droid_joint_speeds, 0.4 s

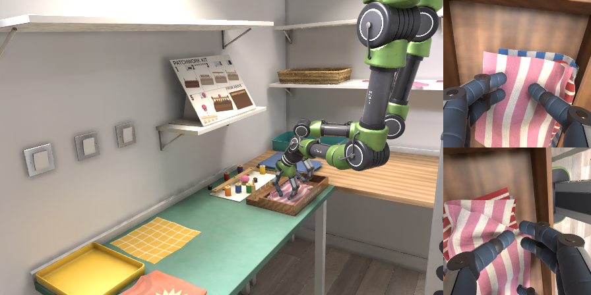R joints -15 5 88 -8 -74 -161, 467 -117 67, -35 0 -94, -94 6 35, 6, tips 0 -12 145, 12 11 146, -12 11 146. L joints -29 2 85 -23 -53 -142, 492 30 41, 0 0 -100, 100 0 0, 27, tips 0 22 146, 12 -21 146, -12 -22 147. Torso joints 735. Base. Camera -167 1293 670, 59 -76 -28, -80 -60 -6

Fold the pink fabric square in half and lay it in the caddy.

[0.00, 0.00, 0.00, 0.00, 0.00, 0.00, 0.95, 0.000, 0.000, 0.000, 0.000, 0.000, 0.000, 0.000, 0.000, 0.000, 0.00, 0.01, -0.06, -0.01, 0.04, 0.02, 0.79, 0.000, 0.000, 0.000, 0.000, 0.000, 0.000, 0.000, 0.000, 0.000, 0.000, 0.000, 0.000, 0.000]
